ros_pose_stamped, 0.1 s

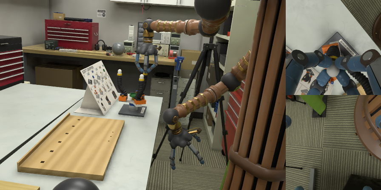R 360 16 620, 5 -52 -85, -13 84 -52, 195, tips 0 -110 179, 109 0 179, 0 109 179, -109 0 179. L 802 49 998, 0 0 -100, -58 -82 0, 19, tips 0 18 174, 18 2 174, 0 -21 176, -18 1 173. Base. Camera -601 907 1311, 82 -50 -28, -50 -86 7
right_pose: {position: {x: 0.3604, y: 0.0160, z: 0.6195}, orientation: {x: -0.071, y: 0.960, z: -0.269, w: 0.004}}
right_gripper: {position: 0.1954}
right_thumb: {thumb_x: 0.0000, thumb_y: -0.1096, thumb_z: 0.1789}
right_index: {index_x: 0.1094, index_y: 0.0000, index_z: 0.1790}
right_middle: {middle_x: 0.0000, middle_y: 0.1094, middle_z: 0.1790}
right_ring: {ring_x: -0.1094, ring_y: 0.0000, ring_z: 0.1790}
left_pose: {position: {x: 0.8020, y: 0.0491, z: 0.9978}, orientation: {x: -0.953, y: 0.303, z: -0.001, w: 0.001}}
left_gripper: {position: 0.0191}
left_thumb: {thumb_x: 0.0000, thumb_y: 0.0177, thumb_z: 0.1736}
left_index: {index_x: 0.0182, index_y: 0.0019, index_z: 0.1735}
left_middle: {middle_x: 0.0000, middle_y: -0.0209, middle_z: 0.1762}
left_ring: {ring_x: -0.0183, ring_y: 0.0011, ring_z: 0.1733}
base: {forward: 0.0000, left: 0.0000, turn_left: 0.000}

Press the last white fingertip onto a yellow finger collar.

right_pose: {position: {x: 0.3605, y: 0.0162, z: 0.6198}, orientation: {x: -0.071, y: 0.960, z: -0.270, w: 0.004}}
left_pose: {position: {x: 0.8011, y: 0.0506, z: 0.9888}, orientation: {x: -0.953, y: 0.303, z: 0.000, w: -0.001}}
left_gripper: {position: 0.0037}
left_thumb: {thumb_x: 0.0000, thumb_y: 0.0088, thumb_z: 0.1686}
left_index: {index_x: 0.0002, index_y: -0.0001, index_z: 0.1636}
left_middle: {middle_x: 0.0000, middle_y: -0.0019, middle_z: 0.1632}
left_ring: {ring_x: -0.0003, ring_y: 0.0001, ring_z: 0.1633}
